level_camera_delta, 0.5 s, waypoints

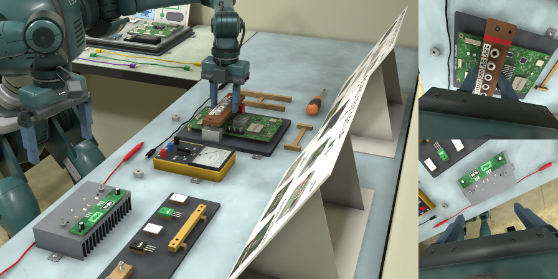R -270 453 868, 0 100 0, -61 0 -80, 110. L 39 546 1253, 0 100 0, 93 0 -38, 45. Base. Camera 1413, 0 46 89, 100 0 0

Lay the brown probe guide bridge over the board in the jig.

R500500500 L500511500500500500490
